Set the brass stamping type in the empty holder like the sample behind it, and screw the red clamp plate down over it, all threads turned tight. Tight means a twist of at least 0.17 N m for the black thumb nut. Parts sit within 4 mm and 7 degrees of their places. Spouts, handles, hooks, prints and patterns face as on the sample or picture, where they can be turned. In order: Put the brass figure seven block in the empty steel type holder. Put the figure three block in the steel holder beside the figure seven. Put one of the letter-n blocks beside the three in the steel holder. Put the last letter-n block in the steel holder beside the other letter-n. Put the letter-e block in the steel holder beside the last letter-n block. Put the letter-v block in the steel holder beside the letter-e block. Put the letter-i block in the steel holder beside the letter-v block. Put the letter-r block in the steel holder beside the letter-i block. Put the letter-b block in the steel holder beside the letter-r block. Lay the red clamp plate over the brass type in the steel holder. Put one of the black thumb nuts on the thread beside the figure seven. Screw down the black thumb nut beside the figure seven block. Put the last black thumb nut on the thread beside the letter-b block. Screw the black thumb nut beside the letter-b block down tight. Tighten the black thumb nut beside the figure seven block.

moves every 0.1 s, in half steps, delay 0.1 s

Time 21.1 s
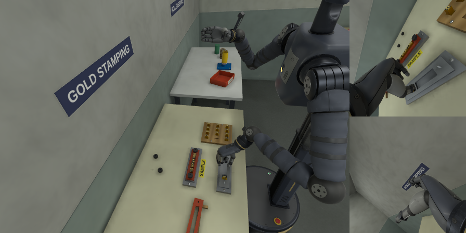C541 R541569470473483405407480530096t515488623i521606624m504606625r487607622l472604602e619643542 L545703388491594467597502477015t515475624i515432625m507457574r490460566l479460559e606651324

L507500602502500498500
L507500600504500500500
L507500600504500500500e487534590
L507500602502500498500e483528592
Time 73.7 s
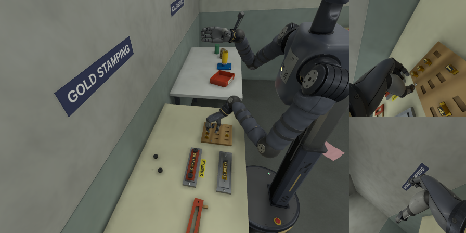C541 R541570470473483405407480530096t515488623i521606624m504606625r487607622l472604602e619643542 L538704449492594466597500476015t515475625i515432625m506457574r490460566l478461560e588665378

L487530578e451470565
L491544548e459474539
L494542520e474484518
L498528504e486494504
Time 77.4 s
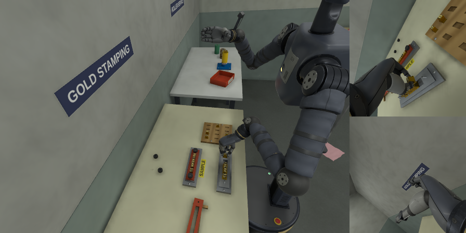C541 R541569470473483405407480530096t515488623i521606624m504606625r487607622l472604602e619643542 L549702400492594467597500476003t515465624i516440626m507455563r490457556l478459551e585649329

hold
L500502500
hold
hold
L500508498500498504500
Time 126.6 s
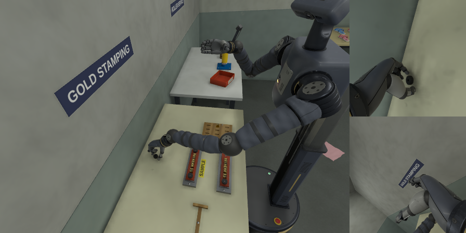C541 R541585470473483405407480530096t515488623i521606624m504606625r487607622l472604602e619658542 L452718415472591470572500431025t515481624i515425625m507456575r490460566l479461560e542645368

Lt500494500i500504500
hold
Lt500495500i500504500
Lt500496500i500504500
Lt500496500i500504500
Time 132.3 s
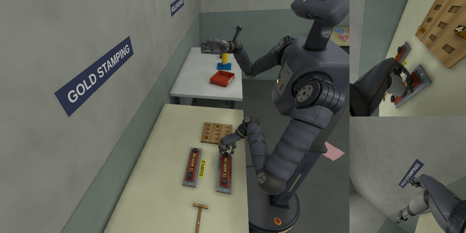C541 R541585470473483405407480530096t515488623i521606624m504606625r487607622l472604602e619658542 L552709406490591460597499476019t514476625i515428625m507455564r490457556l478459551e575665339

Lm499500506r500501503l501502504
Lt501504500m499500505r500499505l501501504
Ll501501504
Lm500500502r500499503
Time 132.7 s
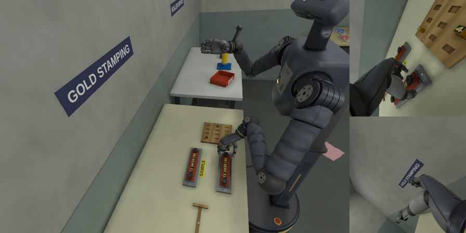C541 R541585470473483405407480530096t515488623i521606624m504606625r487607622l472604602e619658542 L552709406490591460597499476039t515490625i515416625m506456573r490459563l479461557e575665339

L502498498506500498500r500500502
L504496496516500496500
L504496494524500496500r500501501
L504496492528500494500r500501501
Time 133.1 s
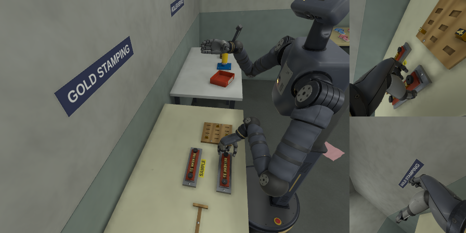C541 R541585470473483405407480530096t515488623i521606624m504606625r487607622l472604602e619658542 L553709406492594467597500476040t515491625i515416625m506456574r490459565l479461559e576664336

L504496492530500492500
L506496494530500492500
L506496494528500494500
L504496494526500494500
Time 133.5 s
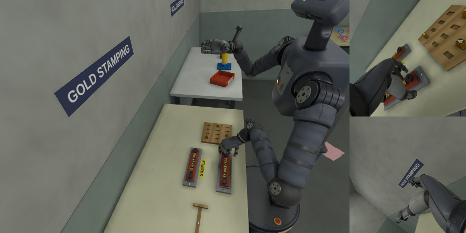C541 R541585470473483405407480530096t515488623i521606624m504606625r487607622l472604602e619658542 L554708405497599489597500476040t515491625i515416625m506456574r490460566l479461559e580658325

L504498496520500496500
hold
hold
hold
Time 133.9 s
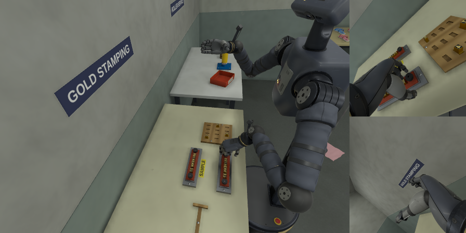C541 R541584470473483405407480530096t515488623i521606624m504606625r487607622l472604602e619658542 L555708405500600500597500475040t515491625i515416625m506456574r490460566l479461559e582653318

L508500498e496496498
L516500498
L518500506
L522502516
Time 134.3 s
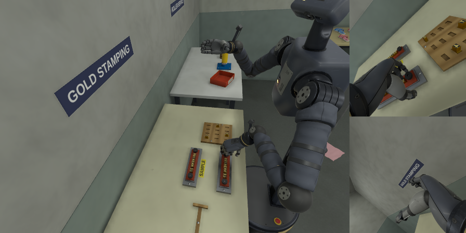C541 R541585470473483405407480530096t515488623i521606624m504606625r487607622l472604602e619658542 L556708405500600500597500476040t515491625i515415625m506456574r490460566l479461559e582652318

L528500516i501503500
L532500506i501505500
L532502490i501507500
L526502476i500508500
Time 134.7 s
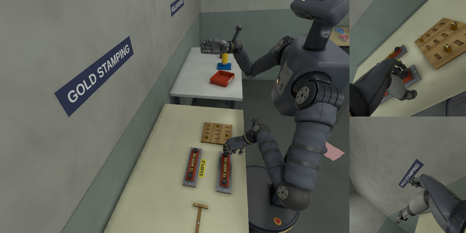C541 R541585471473483405407480530096t515488623i521606624m504606625r487607622l472604602e619658542 L562708408500600500597500475042t515491625i516411625m506456574r490460566l479461559e584656320

L511500464i499508500
L493500460i498506500
L478498468i498500500
L472498482i498498500
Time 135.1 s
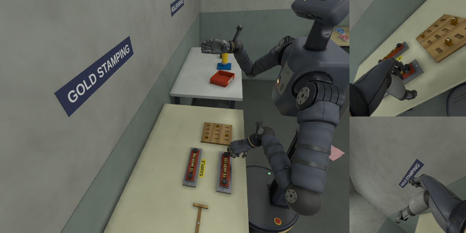C541 R541584470473483405407480530096t515488623i521606624m504606625r487607622l472604602e619658542 L564708402500600500597500475037t515491625i516422625m506456574r490460566l479461559e586651315

L466498498500498500500i498495500
L468498512i498493500
L478502526i499491501
L490504534i500491501
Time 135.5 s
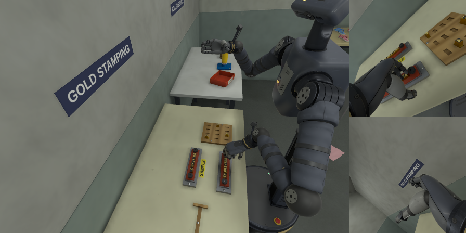C541 R541584470473483405407480530096t515488623i521606624m504606625r487607622l472604602e619658542 L558708400500600500597500476036t515491625i514422625m506456574r490460566l479461559e584649314

L507504536e490526530
L518502530i502498500
L528500518i503501500
L532500504i503503500
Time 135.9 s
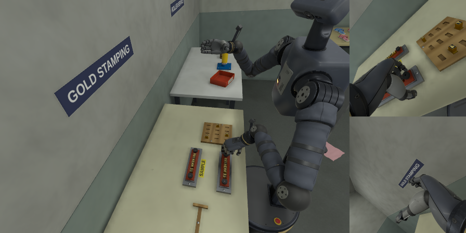C541 R541585470473483405407480530096t515488623i521606624m504606625r487607622l472604602e619658542 L559708407500600500597500476042t515491625i513410625m506456574r490460566l479461559e583654319

L530502490i502506500
L524502476i500508500
L512500466i499509500
L495500460i497508500
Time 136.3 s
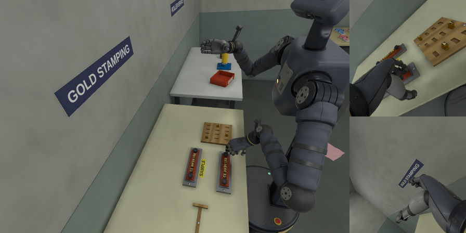C541 R541585471473483405407480530096t515488623i521606624m504606625r487607622l472604602e619658542 L565708406500600501597500475041t515491625i519414626m506456574r490460566l479461559e585654318

L477498462i496503499
L468496476i497498500
L464496497i497495500
L468498514i498494500
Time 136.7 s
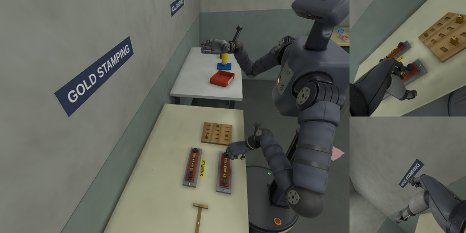C541 R541584470473483405407480530096t515488623i521606624m504606625r487607622l472604602e619658542 L560708399500600500597500476036t515491625i515422625m506456574r490460566l479461559e586648313

L478502526i499493500
L488506532i501493500
L490506526i502496500e484518522
L486502514
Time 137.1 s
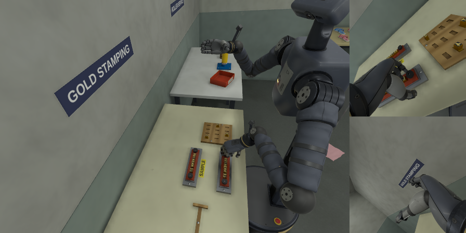C541 R541584470473483405407480530096t515488623i521606624m504606625r487607622l472604602e619658542 L556708403500600500597500476040t515491625i513415625m506456574r490460566l479461559e583651317

Li501501500
hold
L500500498i500502501
hold
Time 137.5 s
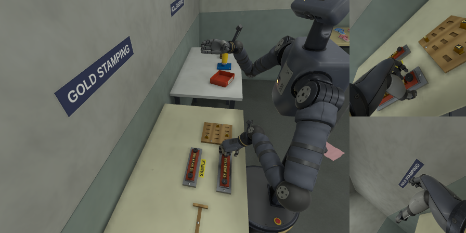C541 R541585470473483405407480530096t515488623i521606624m504606625r487607622l472604602e619658542 L554709405500600500597500476040t515491625i515415625m506456574r490460566l479461559e581652318

L500500500i500501500
L508500498
L516500498
L520500508
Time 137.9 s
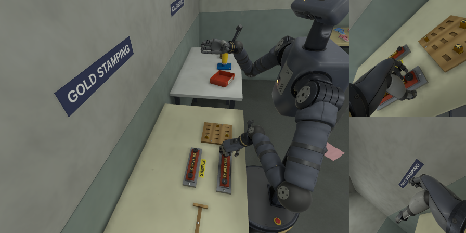C541 R541585470473483405407480530096t515488623i521606624m504606625r487607622l472604602e619658542 L555709405500600500597500476040t515491625i515416625m506456574r490460566l479461559e581652318

L522500518
L528500516
L532500504i501505501
L532500490i501507501
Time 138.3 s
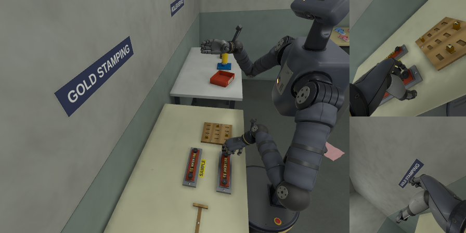C541 R541585470473483405407480530096t515488623i521606624m504606625r487607622l472604602e619658542 L559709407500600500597500476042t515491625i515411625m506456574r490460566l479461559e583655320

L526502476i500509501
L511502464i499510500
L495500460i498507499
L478496466i498501499
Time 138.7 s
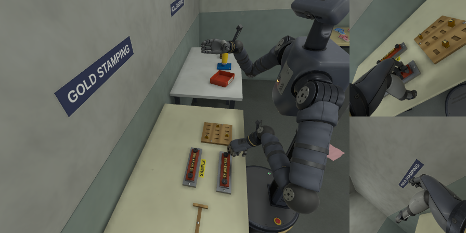C541 R541584471473483405407480530096t515488623i521606624m504606625r487607622l472604602e619658542 L565708403500600500597500475037t515491625i517421626m506456574r490460566l479461559e586653316

L470494480i498498500
L468496498i498495500
L470498514i498495500
L480504526i499493500e480516522
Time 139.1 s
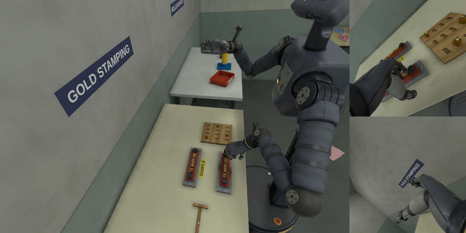C541 R541585470473483405407480530096t515488623i521606624m504606625r487607622l472604602e619658542 L559708400500600500597500476036t515491625i514423625m506456574r490460566l479461559e585648313

L492508534i500492500
L513508542i501495500
L523506544
L502504528i502501501
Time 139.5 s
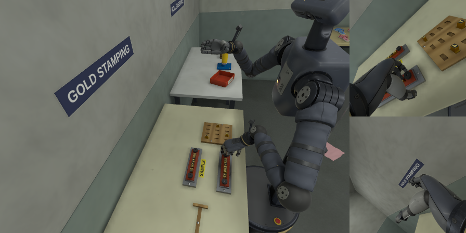C541 R540585470473483405407480530096t515488623i521606624m504606625r487607622l472604602e619658542 L558709407500600500597500476041t515491625i513412625m506456574r490460566l479461559e582653319

L470500504i502502501
L464500469i501502500
L477502444
L503500456i500501500
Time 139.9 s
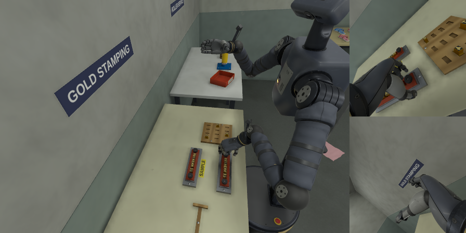C541 R541585470473483405407480530096t515488623i521606624m504606625r487607622l472604602e619658542 L553709405500600500597500476040t515491625i515415625m506456574r490460566l479461559e581653319

L526498486i500501500
L536500529e502530524
L531500562e493556552
L501500550
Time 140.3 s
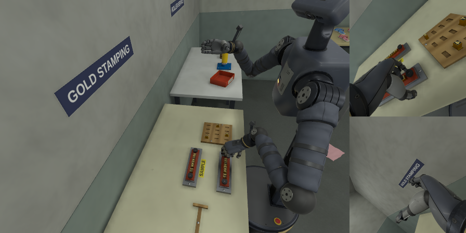C541 R541584470473483405407480530096t515488623i521606624m504606625r487607622l472604602e619658542 L557709403499600500597501476041t515491625i514413625m506456574r490460566l479461559e583651316

L470500514i502507501
L466500470i500501500
L479500444
L503500454
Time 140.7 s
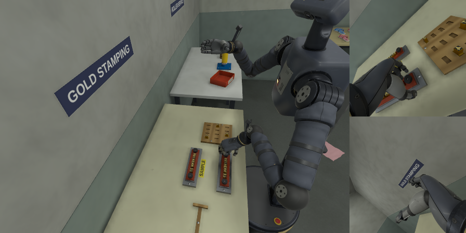C541 R541585471473483405407480530096t515488623i521606624m504606625r487607622l472604602e619658542 L554709407500600500597500476039t515491625i515417626m506456574r490460566l479461559e581654319

L524500486
L534500530
L531498562
L503500548e485536542
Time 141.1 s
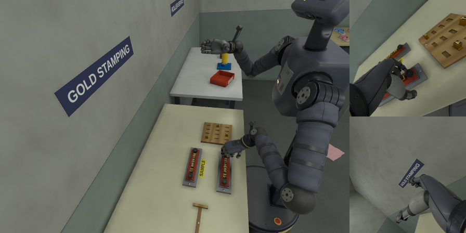C541 R541585470473483405407480530096t515488623i521606624m504606625r487607622l472604602e619658542 L558709405500600500597500476042t515491625i513411625m506456574r490460566l479461559e584652316

L472500512i502506501
L464500471i501501500
L477500446
L503500456
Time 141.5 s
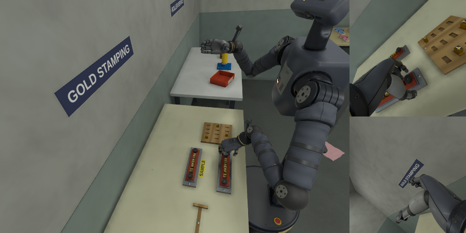C541 R541585471473483405407480530096t515488623i521606624m504606625r487607622l472604602e619658542 L553709405500600500597500476039t515491625i515417625m506456574r490460566l479461559e581654319

L524500486
L536500529
L531498560
L503500548
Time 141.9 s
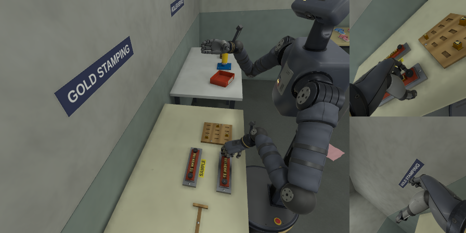C541 R541584470473483405407480530096t515488623i521606624m504606625r487607622l472604602e619658542 L558709405499600500597500476042t515491625i514410625m506456574r490460566l479461559e584652316

L472500514i501506501e478500512
L466500472
L477500444
L501500454i499500500
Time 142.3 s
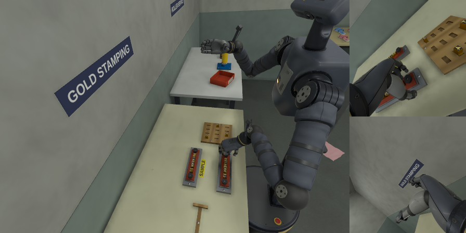C541 R541585471473483405407480530096t515488623i521606624m504606625r487607622l472604602e619658542 L553709405500600500597500476039t515491625i515417626m506456574r490460566l479461559e581654319

L524500486
L536500531
L531498562
L503498548i502503500
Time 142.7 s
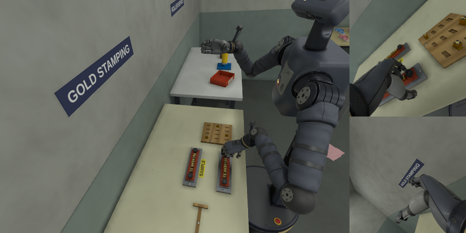C541 R541584470473483405407480530096t515488623i521606624m504606625r487607622l472604602e619658542 L558709405499600500597500476042t515491625i513410625m506456574r490460566l479461559e584652316

L472500514i503506500
L464500473i501501500e486466476
L477500444e497446452
L503500454
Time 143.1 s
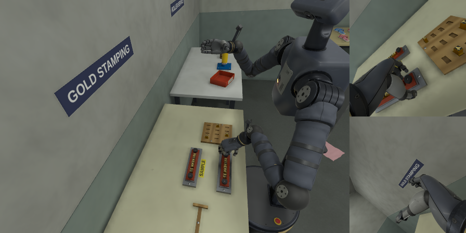C541 R541584471473483405407480530096t515488623i521606624m504606625r487607622l472604602e619658542 L553709405500600500597500476039t515491625i515416625m506456574r490460566l479461559e581654320

L524500486
L534500530
L533498560
L503498550
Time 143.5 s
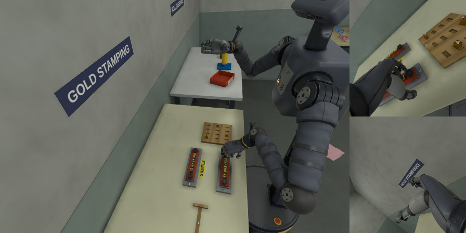C541 R541584470473483405407480530096t515488623i521606624m504606625r487607622l472604602e619658542 L558709405499600500597500477042t515491625i513411625m506456574r490460566l479461559e584652316

L474498518i503507501
L464500473
L477500444i500501500
L503500454
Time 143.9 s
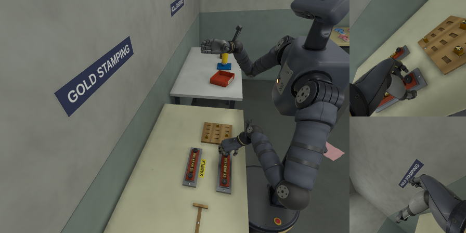C541 R541585471473483405407480530096t515488623i521606624m504606625r487607622l472604602e619658542 L553709405500600500597500476039t515491625i515417626m506456574r490460566l479461559e582654319

L524500486i500499500
L534500530e500530524
L531498562e493554552
L503498552
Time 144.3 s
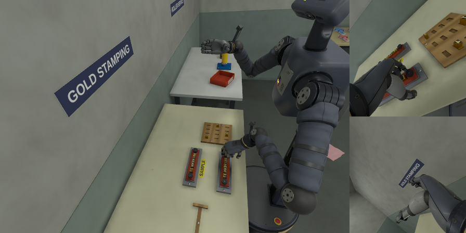C541 R541585470473483405407480530096t515488623i521606624m504606625r487607622l472604602e619658542 L557709404499600499597500477042t515491625i512412625m506456574r490460566l479461559e584652316

L476498524i504507500
L466500474i501503500
L477500444i500501500
L501500452i500499500
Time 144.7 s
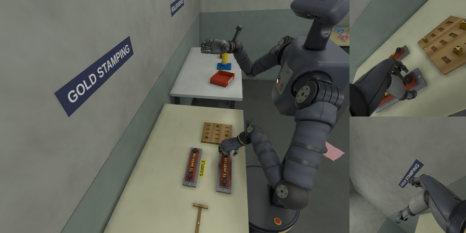C541 R541585471473483405407480530096t515488623i521606624m504606625r487607622l472604602e619658542 L553709405500600499597500476039t515491625i516417625m506456574r490460566l479461559e582654320

L524500484
L536500529
L533500562e497556552
L503498552i501503500
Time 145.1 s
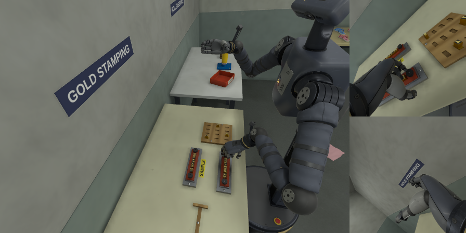C541 R541584470473483405407480530096t515488623i521606624m504606625r487607622l472604602e619658542 L558710404499600499597500477042t515491625i512411625m506456574r490460566l479461559e585652316

L474498526i504508501
L470500490i501503500
L486500472i500501500
L498498476i500499500
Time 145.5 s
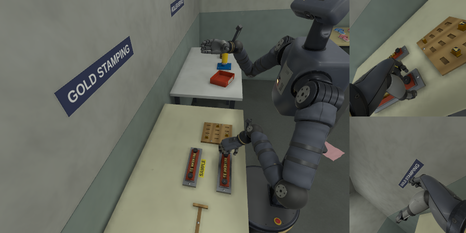C541 R541585471473483405407480530096t515488623i521606624m504606625r487607622l472604602e619658542 L554709408500600500597500476039t515491625i516417625m506456574r490460566l479461559e582655321

hold
Li500499500
hold
hold
